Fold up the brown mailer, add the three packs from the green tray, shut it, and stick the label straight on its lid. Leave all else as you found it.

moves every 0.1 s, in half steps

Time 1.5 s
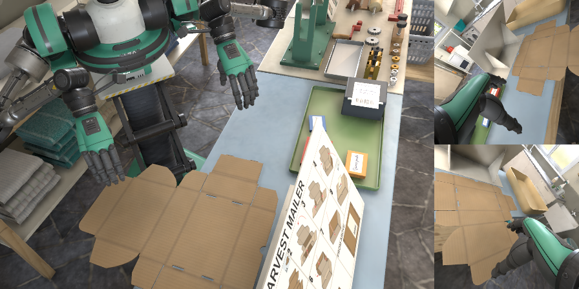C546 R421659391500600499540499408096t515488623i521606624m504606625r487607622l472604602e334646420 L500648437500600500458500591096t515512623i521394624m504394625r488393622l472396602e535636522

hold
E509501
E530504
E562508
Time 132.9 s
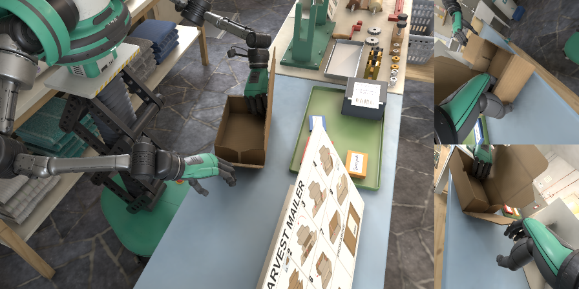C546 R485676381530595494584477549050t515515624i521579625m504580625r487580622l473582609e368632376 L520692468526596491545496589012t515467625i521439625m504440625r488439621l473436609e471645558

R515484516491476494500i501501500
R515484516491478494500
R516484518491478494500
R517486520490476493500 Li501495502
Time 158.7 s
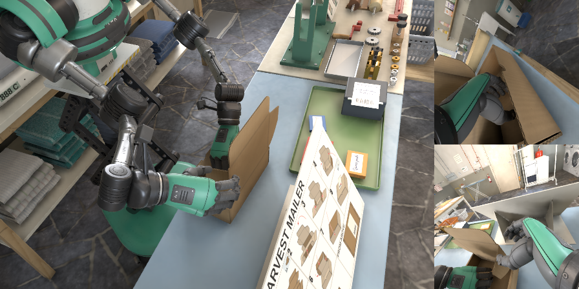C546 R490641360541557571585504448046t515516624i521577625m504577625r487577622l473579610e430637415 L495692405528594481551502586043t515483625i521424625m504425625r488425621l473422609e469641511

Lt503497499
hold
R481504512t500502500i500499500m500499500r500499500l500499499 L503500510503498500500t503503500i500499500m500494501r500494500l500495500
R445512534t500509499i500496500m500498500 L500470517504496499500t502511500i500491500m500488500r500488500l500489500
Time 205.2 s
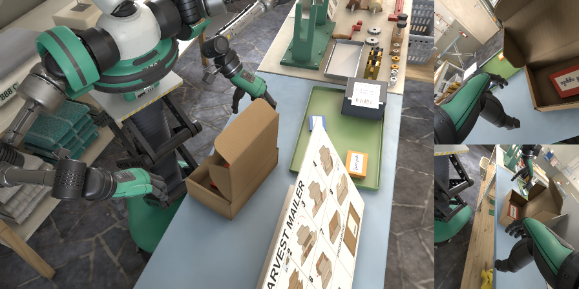C546 R441665364500600500576500566070t515504624i521590625m504589625r487590622l472592608e357644382 L510669439500600500406500533085t515503624i523403625m506403625r490460566l479461559e539611514

L399492463500500500500e471478389
L407482457500506500500e462464401
L423462461500508500500e453442425
L455430477e461424472
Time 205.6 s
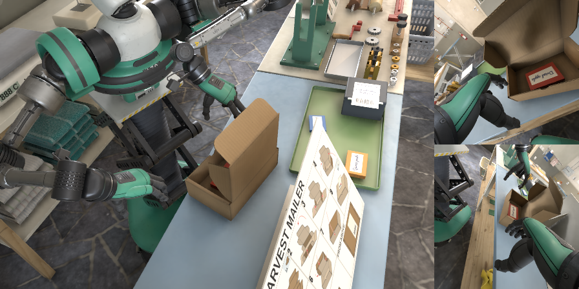C546 R441665364500600500575500566070t515504624i521590625m504589625r487590622l472592608e357645382 L490665430501600500406501535085t515503624i523403625m506403625r490460566l479461559e531603493

L486406491501502502500e478434511
L514398495e485436536
L540414490e492452546
L570440480e508482547
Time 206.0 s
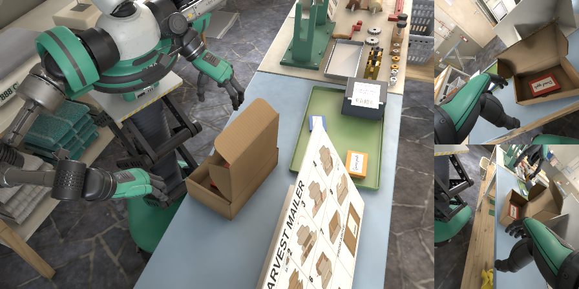C546 R441665364500600500576500566070t515504624i521590625m504589625r487590622l472592608e357645382 L492645428500600500407500536085t515503624i523403625m506403625r490460566l479461559e527589499

L593470474
L602490473
L603500474
L603500474
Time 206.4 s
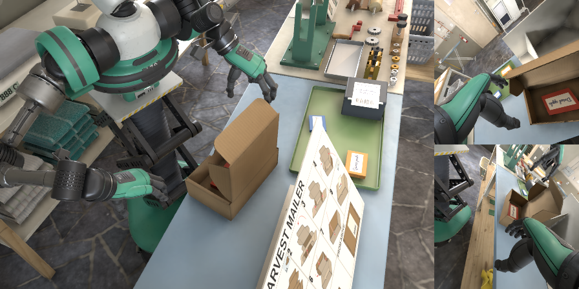C546 R441665364500600500576500566070t515504624i521590625m504589625r487590622l472592608e357644382 L513641422499600501407499536085t515503624i523403625m506403625r490460566l479461559e531593506

L605500473499498498500e512516519
L605502473e510518510
L605500473e511524504
L604502472e509524498
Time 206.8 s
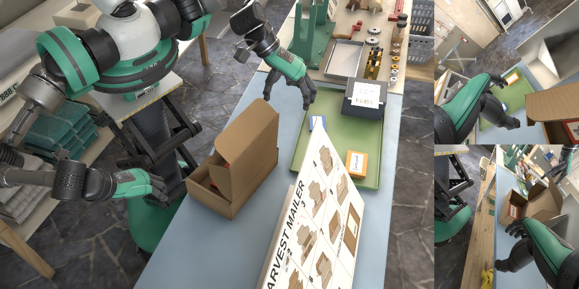C546 R441665364500600500576500566070t515504624i521590625m504589625r487590622l472592608e357644382 L536640416499600501407499536085t515503624i523403625m506403625r490460566l479461559e534597508

L604502472e504516492
L604502472
L604500472498498497500
L602502473
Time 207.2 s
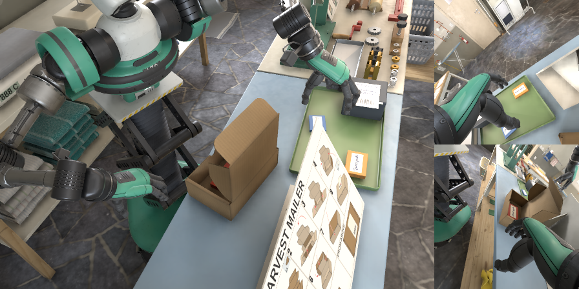C546 R441665364500600500576500566070t515504624i521590625m504589625r487590622l472592608e357645382 L559640411499600500406499535085t515503624i523403625m506403625r490460566l479461559e534601505

L601510474
L593530474e495522464
L576554478e495524466
L545580486
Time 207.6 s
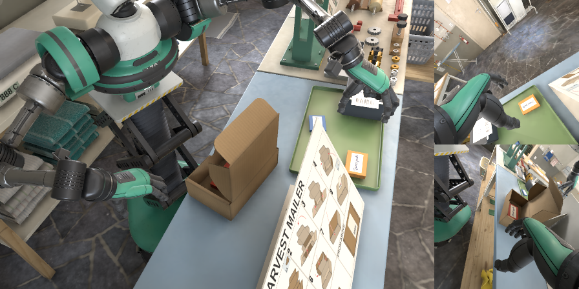C546 R441665364500600500576500566070t515504624i521590625m504589625r487590622l472592608e357644382 L579646405499600500406499535085t515503624i523403625m506403625r490460566l479461559e533605497

L519600496
L504610499
L499610498
L497610500e505540496
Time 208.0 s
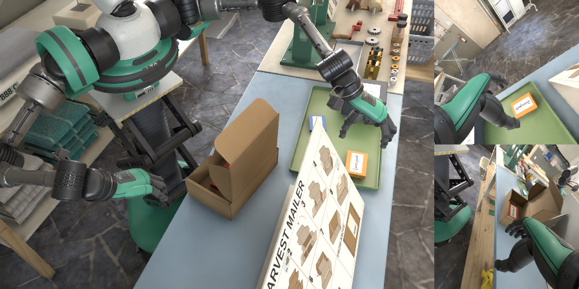C546 R441665364500600500576500566070t515504624i521590625m504589625r487590622l472592608e357644382 L582669405500600500406500535085t515503624i523403625m506403625r490460566l479461559e535615496

L498594501e502534493
L498552501e500518497
hold
hold
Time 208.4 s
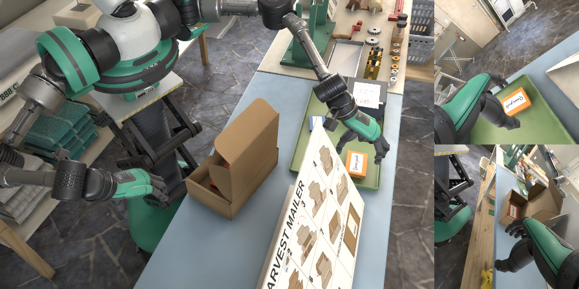C546 R441665364500600500576500566070t515504624i521590625m504589625r487590622l472592608e357644382 L582682405500600500406500535085t515503624i523403625m506403625r490460566l479461559e535619495

hold
L502514499t500495500i500504500m500504500
L503526500t500494500i500505500m500505500
L503534500i500505500m500505500
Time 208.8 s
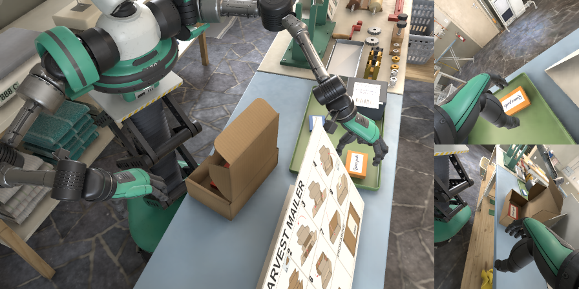C546 R441665364500600500576500566070t515504624i521590625m504589625r487590622l472592608e357644382 L582685405500600500406500535077t515499624i523407625m506407625r490460566l479461559e535621495

L501534502500498500500t500499500i500501500m500501500
L498532501t500491500i500504500m500505500r500499499l500500499
L500526500t500498500i500502500m500502500r500499500l500500501
L500516500t500493500i500504500m500504500r500500499l500500499
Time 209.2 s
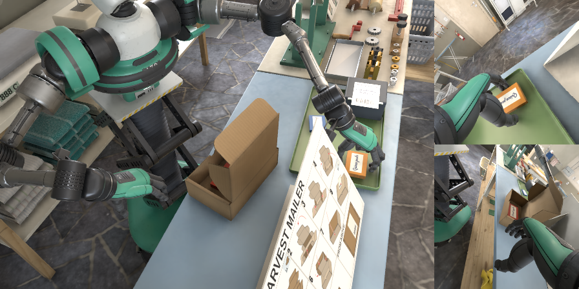C546 R441665364500600500576500566070t515504624i521590625m504589625r487590622l472592608e357644382 L582691405501600500406501534067t515493624i523411625m506411625r490460566l479461559e534624494

Lt500503500i500501500m500500501r500500501l500500501
hold
Lt500504500i500499500
Lt500498500i500503500m501503500
Lt500496500i500505500m501505500
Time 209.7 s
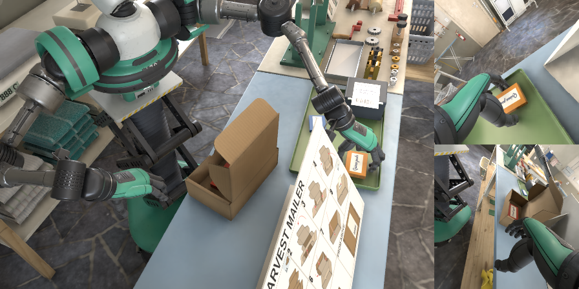C546 R441665364500600500576500566070t515504624i521590625m504589625r487590622l472592608e357644382 L582691405501600500406501534067t515494624i523413625m506412625r490460567l479461560e534624493

Lt500495500
Lt500495500i500505500m500505501
Li500505500m500505501
Lt500495500
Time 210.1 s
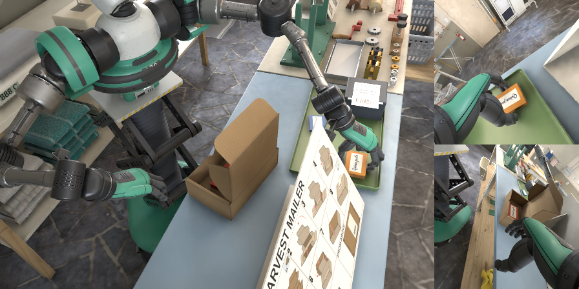C546 R441665364500600500576500566070t515504624i521590625m504589625r487590622l472592608e357644382 L582691405501600500406501534060t515491624i523418625m507415625r490460567l479461560e534624493

Lt500495500i500505500m500505500
Li500505500m500505500
Lt500495500i500505500m500505500
Li501500500m500505500
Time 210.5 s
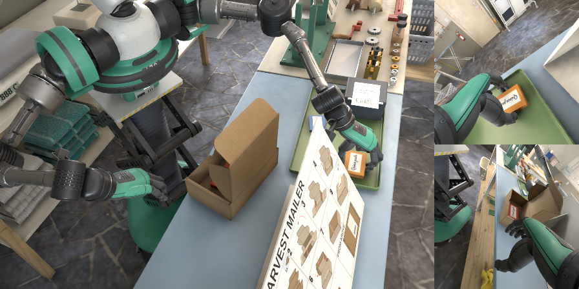C546 R441665364500600500576500566070t515504624i521590625m504589625r487590622l472592608e357644382 L582691405501600499406501534053t515489624i524421626m507420625r490460567l479461560e534624493

Lt501500500m500505500
Lm500505500
Lt500496500i500502500m500501500r500500499l500500499
Lt501488499i499505499m499504499r500500497l500500498
Lt501481498i499508499m499507499l501500497
Lt501481498i499509499r500500497
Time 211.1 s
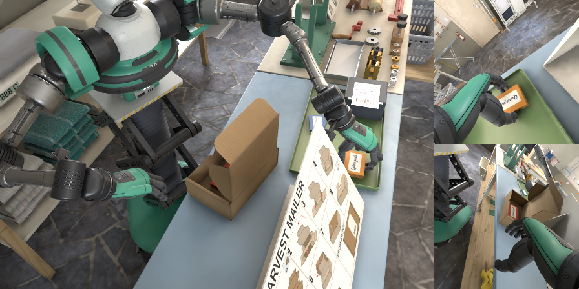C546 R441665364500600500576500566070t515504624i521590625m504589625r487590622l472592608e357644382 L582691405501600500406501534051t515488624i524422625m506422625r490460564l479461558e534624493

Lt501481498i499509499m500509499r500500497l501499497
Li499510499r500500497
Lm500509498r500500497l500500498
Lr500500497l500500498
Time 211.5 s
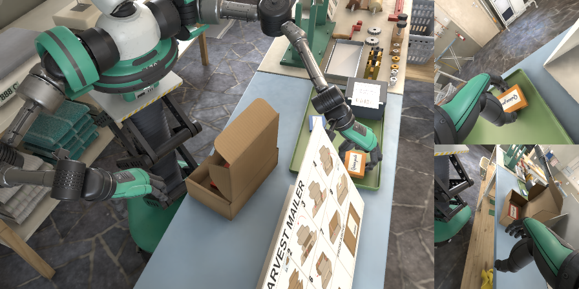C546 R441665364500600500576500566070t515504624i521590625m504589625r487590622l472592608e357644382 L582691405501600500406501534050t515487624i524423625m506422625r490460560l479460554e534624493

hold
L500506503r500499497l500499498
L500486503
L498462504
L484440515500506500500r499499499l500499498
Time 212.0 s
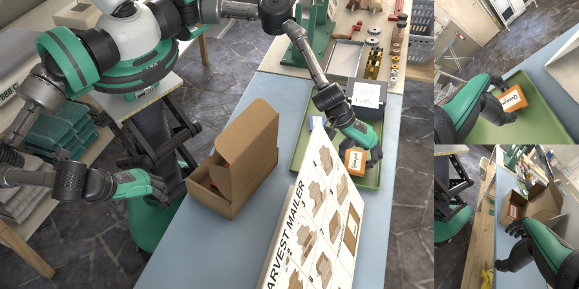C546 R441665364500600500576500566070t515504624i521590625m504589625r487590622l472592608e357644382 L582689405500600500406500534050t515487624i524423625m506422625r491459557l479459553e535623495

L461436535500510500500e518460557
L441450552500514500500e519462578
L427472566501520502500r500499499e516472588
L420480570501520502500
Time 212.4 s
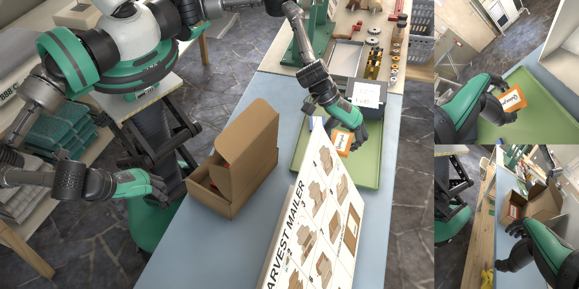C546 R441665364500600500576500566070t515504624i521590625m504589625r487590622l472592608e357645382 L570678415501600500410501544050t515487624i524423625m506422625r490458557l478458551e539615511

L419480569501520502500
L416482568501516502500
L415482564501510502500e497494565
L411480558e494488552
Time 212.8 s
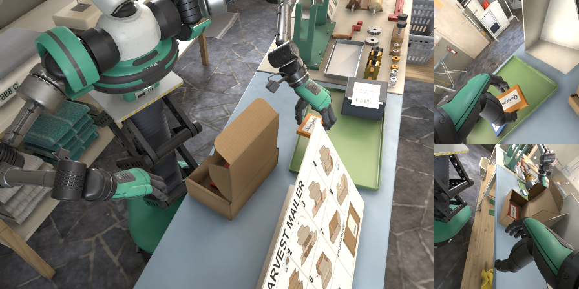C546 R441665364500600500576500566070t515504624i521590625m504589625r487590622l472592608e357645382 L552674429501600499416502554050t515487624i524423625m506422625r490458556l478458551e539614528

L406482551502498503500
L402484539502490503500
L398486524501486502500
L396488511501484502500
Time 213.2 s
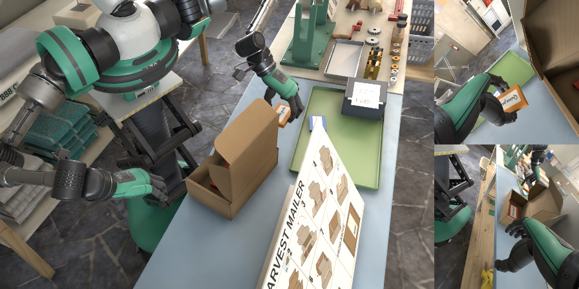C546 R441665364500600500576500566070t515504624i521590625m504589625r487590622l472592608e357644382 L531670438501600499413501549050t515487624i524423625m506422625r490458556l478458551e539612531

L393490501501486502500e501474432
L393492488e495470414
L397496477503500500500e489476403
L402498466503506500500e484480399
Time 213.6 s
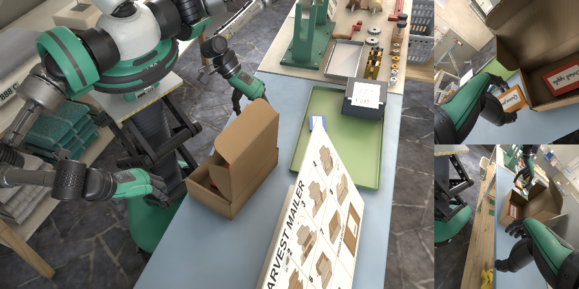C546 R441665364500600500575500566070t515504624i521590625m504589625r487590622l472592608e357644382 L511669436501600499410501543050t515487624i524423625m506422625r490458556l478458551e538607514

L407500457501510502500e476486403
L419500446501514502500
L433500435501516502500
L454500429498514501500
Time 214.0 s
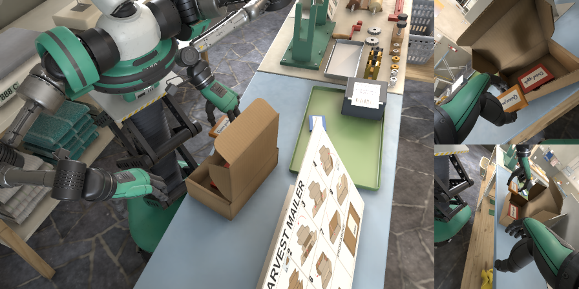C546 R441665364500600500575500566070t515504624i521590625m504589625r487590622l472592608e357645382 L491669424501600501415500552050t515487624i524423625m506422625r490458556l478458551e532605493

L473500425498510501500
L492500426e476502455
L510500430e479502466
L530504440e490504483
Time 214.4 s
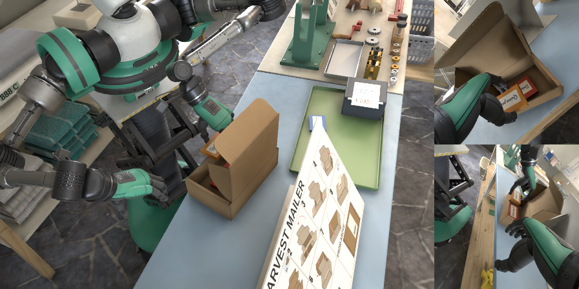C546 R441665364500600500575500566070t515504624i521590625m504589625r487590622l472592608e357645382 L488669408500600501417500556050t515487624i524423625m506422625r490458556l478458551e526607482

L542504453
L532506476
hold
hold
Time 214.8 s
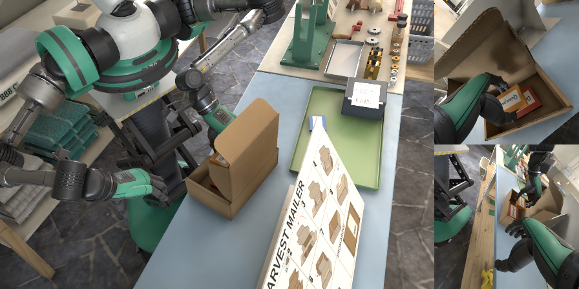C546 R441665364500600500576500566070t515504624i521590625m504589625r487590622l472592608e357644383 L494670401500600500417500556050t515487624i524423625m506422625r490458556l478458551e526608481

hold
L506520498
L512542493500502500500
L512554493
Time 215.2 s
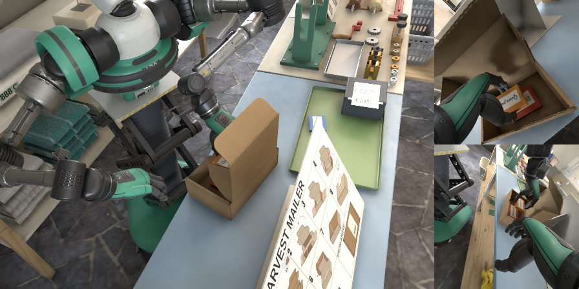C546 R441665364500600500576500566070t515504624i521590625m504589625r487590622l472592608e356644382 L495675401500600500417500556050t515487624i524423625m506422625r490458556l478458551e526610481

L509554496
L503550498e498520491
L500542500e496512491
L500530500e499514496
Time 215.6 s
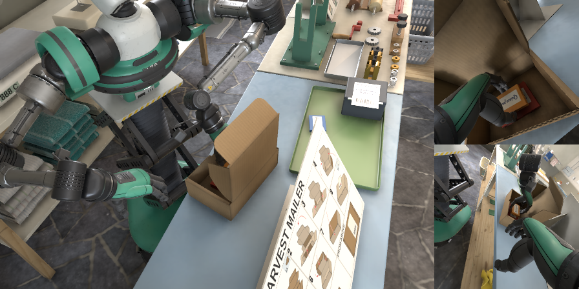C546 R441665364500600500576500566070t515504624i521590625m504589625r487590622l472592608e357645382 L496685400500600500417500556050t515487624i524423625m506422625r490458556l478458551e526615479

L500520500e500512497
L501514502e502508499
Le500504500
hold
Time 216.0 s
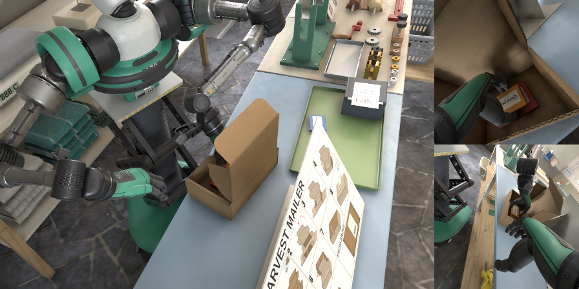C546 R441665364500600500575500566070t515504624i521590625m504589625r487590622l472592608e357645382 L497688399501600499417501556050t515488624i524423625m506422625r490458556l478458551e526616479

hold
Lt500485498i499506499m500506499
Lt500495500i500502500m500502500
Lt500501500i500499500m500499500
Lt500501500
Lt500501500i500497500m500497500
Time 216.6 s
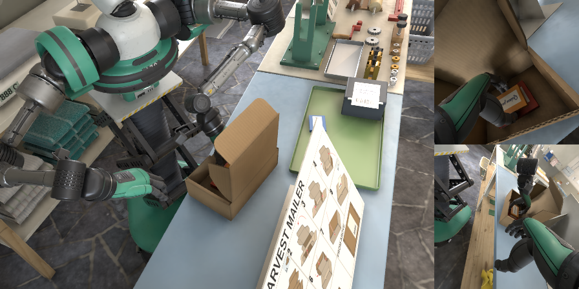C546 R441665364500600500576500566070t515504624i521590625m504589625r487590622l472592608e357644382 L497688399501600499417501556053t514490624i524423625m506422625r490458556l478458551e526616479

Lt500502500i500496500m500497500
Lt500505500i500491501m500492501r500501501l500501501
Lt501505500i500489501m500491501r500503503
Lt501502500i500488501m500491501r500502506l500502505
Lt501499500i500489500m500493501
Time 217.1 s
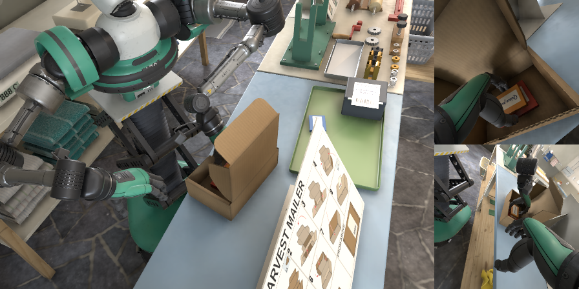C546 R441665364500600500576500566070t515504624i521590625m504589625r487590622l472592608e357644382 L496688400501600499417501556066t515495624i523415626m506413625r490460559l478460553e526616479

Lt500498500m500499500
Lt500493501i500501500m500503500r500500504l501500504
Lt501488500i500506500m500507499r500500502l501500502
Lt501487500i500507500r500499500l501500500
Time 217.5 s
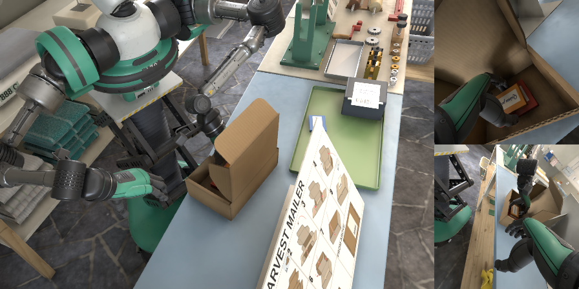C546 R441665364500600500576500566070t515504624i521590625m504589625r487590622l472592608e357644382 L496689400500600500417500556066t515493625i523412626m506413625r490460564l479461558e526616479

Lt500492500i500503500m500503500r500499498
L500500500t500495500i500502500m500502500
L498472501t500499500i500499500m500499500r499500500
L497440502t500507500i500493500m500493500r500500502l500500502
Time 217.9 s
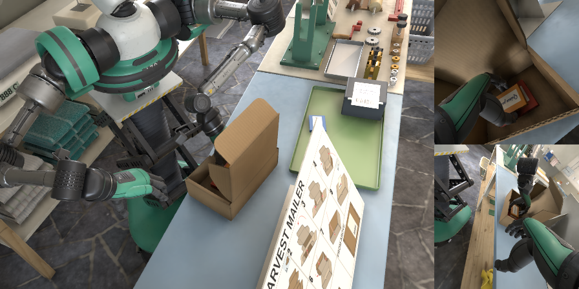C546 R441665364500600500576500566070t515504624i521590625m504589625r487590622l472592608e357644382 L496686400500600500417500556059t515488625i523414625m506415625r490459563l479461556e526615479

L493420508t500515500i500489500m500488500e502462513
L485420514r500500502e500458513
L469442531r500500502l500500502e498464511
L457466553m500498500
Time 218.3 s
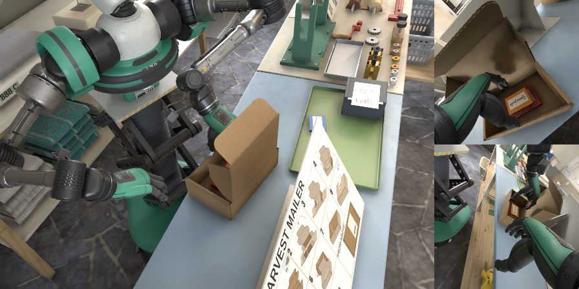C546 R441665364500600500576500566070t515504624i521590625m504589625r487590622l472592608e357644382 L492671403500600500417500556084t515503625i523403626m506404625r490459565l479461559e526607482

L470486576
L494494592500502500500
L524500595500506500500
L548500589501510502500e541498604
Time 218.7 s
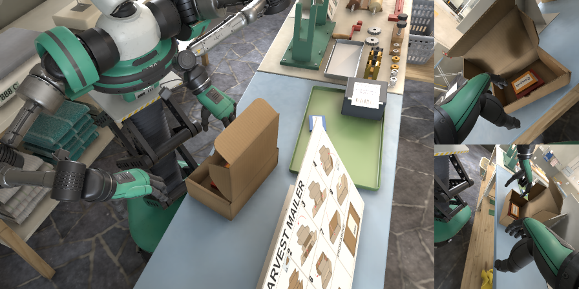C546 R441665364500600500576500566070t515504624i521590625m504589625r487590622l472592608e357644382 L491669421501600499419501558085t515503625i523403626m506403625r490459566l478461560e532606494

L566500578503518500500
L579500565502526499500
L585502553500530500500
L587502542501534502500
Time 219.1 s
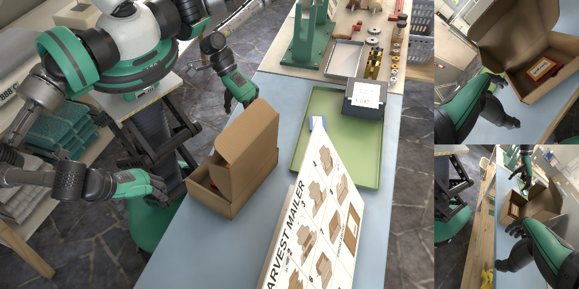C546 R441665364500600500576500566070t515504624i521590625m504589625r487590622l472592608e357644382 L507669436500600499430501572085t515503625i523403626m506403625r490459566l478461560e539610524

L584506532500536500500
L581512524499536498500
L579518518499536498500
L578518514500534500500
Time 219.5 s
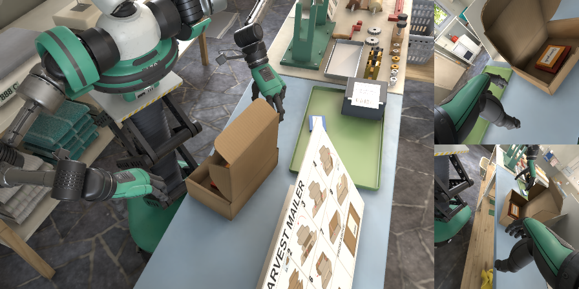C546 R441665364500600500576500566070t515504624i521590625m504589625r487590622l472592608e356644382 L525672442500600500452500588085t515503625i523403626m506403625r490459566l478461560e536618547

L577520512500534500500
L577520512500536500500
L577520512499536498500
L577520512499536498500
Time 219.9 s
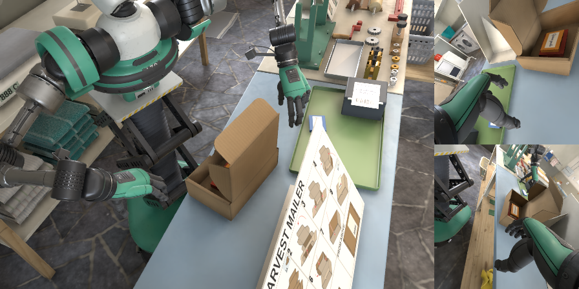C546 R441665364500600500576500566070t515504624i521590625m504589625r487590622l472592608e357644382 L542676445500600500477500597085t515503625i523403626m506403625r490459566l478461560e533621553

L577518512499536498500
L577520512500536497500e508496484
L577520512500536497500
L571518511500532500500
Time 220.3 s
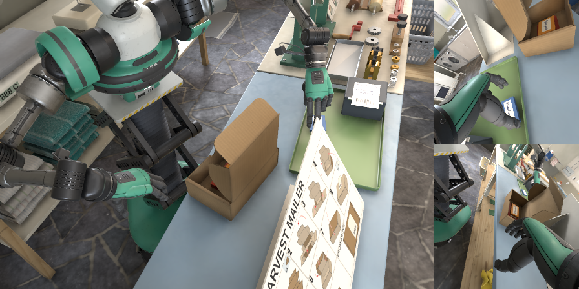C546 R441665364500600500576500566070t515504624i521590625m504589625r487590622l472592608e357645382 L559680448500600500504500600085t515503625i523403626m506403625r490459566l478461560e535621550

L542510506500520500500
L514502502
hold
hold
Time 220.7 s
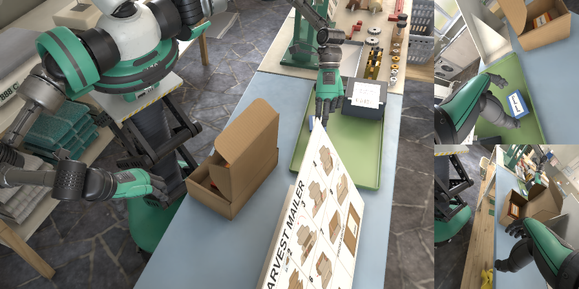C546 R441665364500600500576500566070t515504624i521590625m504589625r487590622l472592608e357645382 L565682448500600500513500599085t515503625i523403626m506403625r490459566l478461560e536621547

hold
hold
L498520504
L499538508
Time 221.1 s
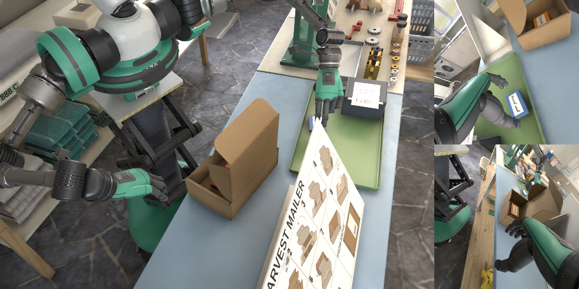C546 R441665364500600500576500566070t515504624i521590625m504589625r487590622l472592608e357645382 L564683449500600500513500599085t515503625i523403626m506403625r490459566l478461560e536622547

L499540506
L500532503
L498526501
L500520500
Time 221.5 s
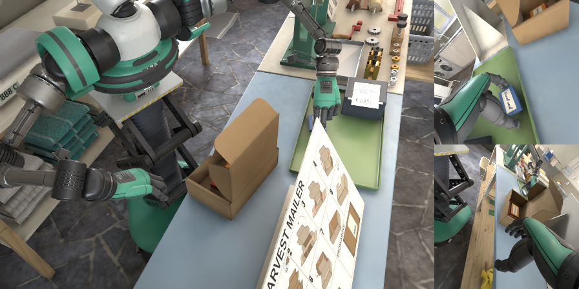C546 R441665364500600500576500566070t515504624i521590625m504589625r487590622l472592608e357645382 L564691449500600500513500599085t515503625i523403626m506403625r490459566l478461560e536624547

hold
L500506503500502500500
hold
hold
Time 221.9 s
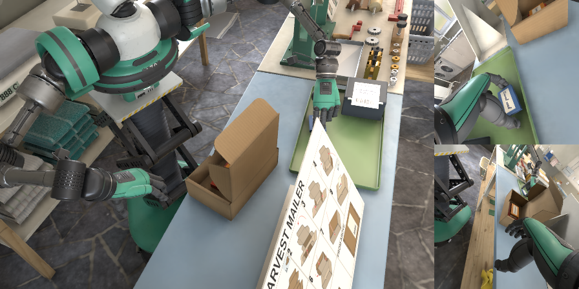C546 R441665364500600500576500566070t515504624i521590625m504589625r487590622l472592608e357645382 L564692449500600499514501599085t515503625i523403626m506403625r490459566l478461560e536624547

Lt500498500i500502500m500503501
Lt500496500i500504500m500506501
Lt500496500i500504500
Lt500495500i500504500
Lt500495500i500504500m500505500
L501506502t500495500i500504500m500505500
Lt500495500i500504500m500505500
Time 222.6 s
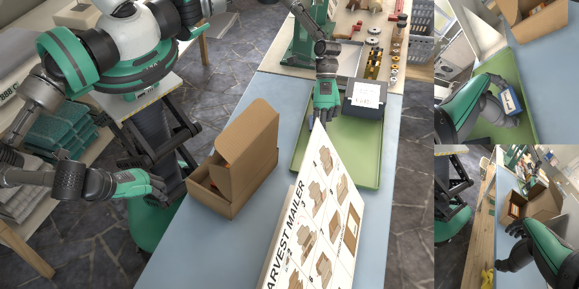C546 R441665364500600500576500566070t515504624i521590625m504589625r487590622l472592608e357645382 L564692449500600499514501599075t515498624i523410625m506407625r490459566l478461560e536624546

Lt500495500i500504500m500505500
Lt500495500i500505500m500505500
Lt500494500m500505500
Lt500499500i501500500m500505500
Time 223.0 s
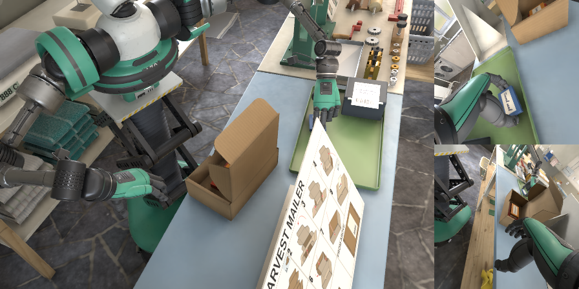C546 R441665364500600500576500566070t515504624i521590625m504589625r487590622l472592608e357645382 L564692449500600499514501599069t515496624i523413625m506411625r490459566l478461560e536624546

Lm500505500
Lm500505501
Lt500495500i500502500m500501500
Lt500487500i499506500m500504500r500500498l500500498
Lt500480500i499509500m500507500r500500497l501500497
Lt501480499m500508499
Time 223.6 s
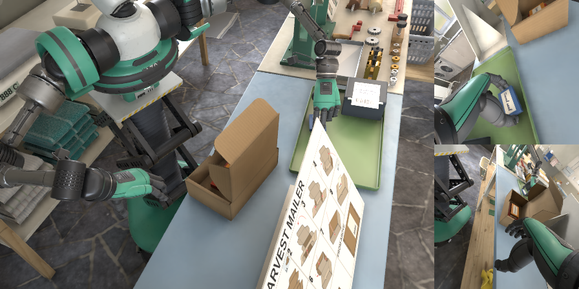C546 R441665364500600500576500566070t515504624i521590625m504589625r487590622l472592608e357645382 L564692449500600499514500599066t515494624i524414625m506413625r490459564l479461558e536624546

Lt501480499i499510500m500510499r500500497l501499497
Lt501481499r500500497
Ll500500498
Lr500500497l500500498
L498502501
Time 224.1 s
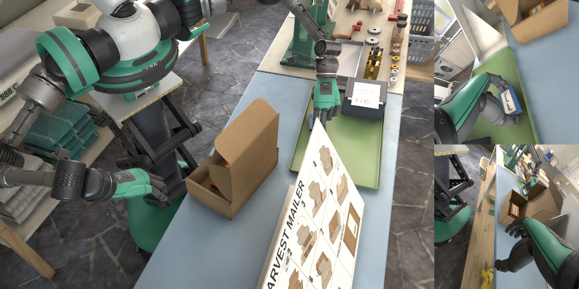C546 R441665364500600500576500566070t515504624i521590625m504589625r487590622l472592608e357645382 L564692449500600500514500599065t515493624i524414625m506414625r490459560l479460555e536624546

L498482501r500499497l500499498
L498458501500498500500
L488440497500490500500r500499498l500499498
L474442495500480500500
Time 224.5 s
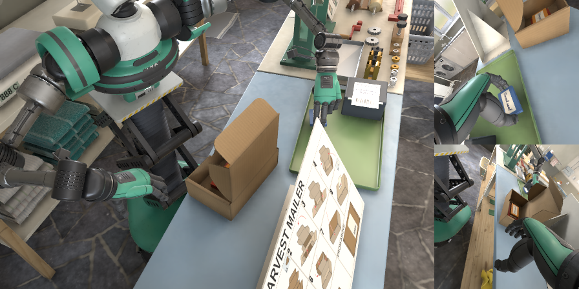C546 R441665364500600500576500566070t515504624i521590625m504589625r487590622l472592608e357645382 L563684449500600500511500599064t515493624i524414626m506414625r490459558l478459552e535623548

L461458492500470500500e491484522
L456476491500466500500r499499499l500499499
L452486489500464500500
L452490489501462502500
